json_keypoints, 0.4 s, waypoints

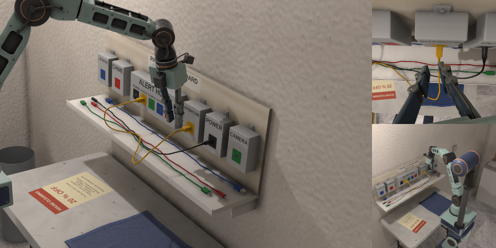R 590 -182 157, 25 4 -97, 27 -96 3, 22. Base. Camera -378 -1409 835, 58 70 -41, 79 -61 7
{"arm": {"points": [560.1, -186.6, 273.3, 584.1, -162.3, 156.4, 595.4, -202.3, 157.8]}, "base": [0.0, 0.0, 0.000]}

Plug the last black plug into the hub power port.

{"arm": {"points": [552.4, -41.8, 267.9, 570.4, -14.3, 150.6, 595.1, -47.5, 154.0]}, "base": [-0.1, 0.0, 0.000]}
